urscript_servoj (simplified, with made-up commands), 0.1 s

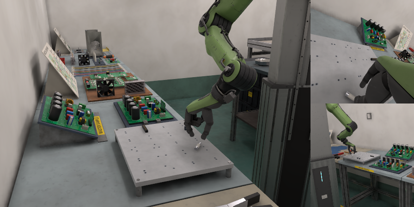R joints -31 33 106 -98 128, 163 -429 45, -5 -1 -100, -46 -89 3, 11, tips 15 29 124, 15 65 125, 6 44 74, -10 40 66. Torso joints 892. Base. Camera 937 -535 414, -94 -3 -33, -2 100 -2
servoj([-0.5478, 0.5747, 1.8422, -1.7048, 2.2414])
rq_move(226)
set_thumb([0.015, 0.029, 0.124])
set_index([0.015, 0.065, 0.125])
set_middle([0.006, 0.044, 0.074])
set_ring([-0.010, 0.040, 0.066])
set_torso([0.892])
set_base([0.000, 0.000, 0.0000])

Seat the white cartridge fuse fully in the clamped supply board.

servoj([-0.5246, 0.5523, 1.7876, -1.6662, 2.2235])
rq_move(225)
set_thumb([0.015, 0.028, 0.125])
set_base([0.000, 0.000, 0.0003])
